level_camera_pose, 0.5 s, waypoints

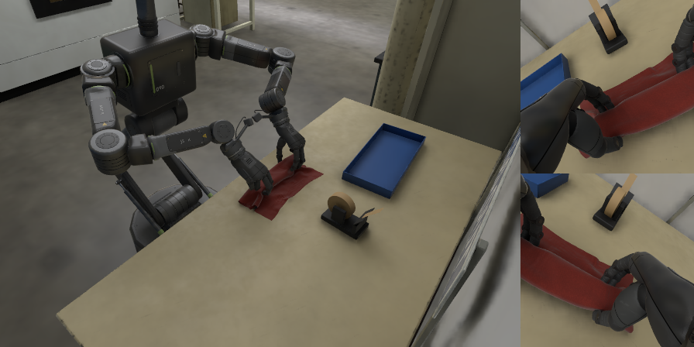R 3 756 831, 14 98 11, 77 -4 -63, 42, tips 14 15 125, 23 71 126, 7 71 126, -10 43 56, -22 42 51. L 99 756 947, -8 98 -16, -78 4 63, 42, tips 15 -14 125, 24 -71 126, 7 -71 126, -10 -43 56, -22 -42 51. Base. Camera 1592, 0 64 76, 100 0 0
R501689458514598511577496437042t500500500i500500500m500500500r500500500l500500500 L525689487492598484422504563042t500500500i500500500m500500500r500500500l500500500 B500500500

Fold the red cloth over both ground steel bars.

R496693462514598511577496437027t503533492i498483495m499483494l501500501 L520693491492598484422504563027t503465491i498519495m499516494
